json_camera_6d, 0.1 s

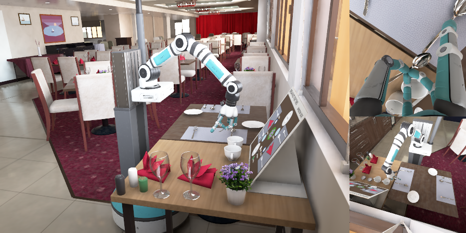R 293 71 1618, -13 91 39, 78 34 -53, 2, tips 0 -9 133, 102 -33 139, 6 6 133, -7 7 133, -98 -31 142. Base. Camera 659, -4 -95 -30
{"arm": {"position": [0.293, 0.071, 1.618], "rotation": [0.617, -0.230, 0.752, 0.775, 0.338, -0.533], "gripper": 0.002, "thumb": [0.000, -0.009, 0.133], "index": [0.102, -0.033, 0.139], "middle": [0.006, 0.006, 0.133], "ring": [-0.007, 0.007, 0.133], "little": [-0.098, -0.031, 0.142]}, "base": [0.000, 0.000, 0.000]}

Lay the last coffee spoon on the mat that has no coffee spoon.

{"arm": {"position": [0.339, 0.055, 1.647], "rotation": [0.486, -0.261, 0.834, 0.857, 0.327, -0.397], "gripper": 0.000, "thumb": [0.000, -0.004, 0.130], "index": [0.101, -0.033, 0.139], "middle": [0.003, 0.004, 0.131], "ring": [-0.004, 0.005, 0.131], "little": [-0.101, -0.033, 0.138]}, "base": [0.000, 0.000, 0.000]}
